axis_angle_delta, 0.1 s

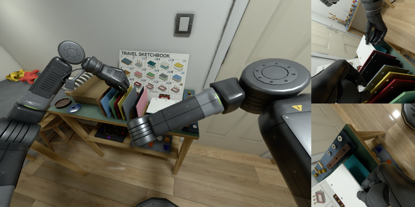R 501 -1 886, 99 -8 -15, -17 -28 -94, 0, tips 15 41 124, 16 55 125, 4 52 126, -12 48 119, -27 50 109. L 573 197 964, 42 -6 -91, 14 99 0, 1, tips 15 -35 125, 16 -58 126, 7 -44 74, -10 -41 66, -22 -39 60. Base. Head 4 33. Camera 172 8 1259, 73 6 -68, 7 -100 -1

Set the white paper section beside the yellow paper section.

right position: -0.2 0.2 1.2; rotation: 0.39 0.92 -0.09 2.8; thumb: 0.1 2.6 -1.2; index: 0.3 -2.0 -0.9; middle: 0.0 -0.6 -0.3; ring: 0.0 -0.3 -0.1; little: 0.0 0.1 0.0
left position: 0.0 0.0 0.0; gripper: 0.1; thumb: 0.0 -0.1 0.0; index: 0.0 0.0 0.0; middle: 0.0 0.0 0.0; little: 0.0 0.0 0.0
base: 0.0 0.0 0.0
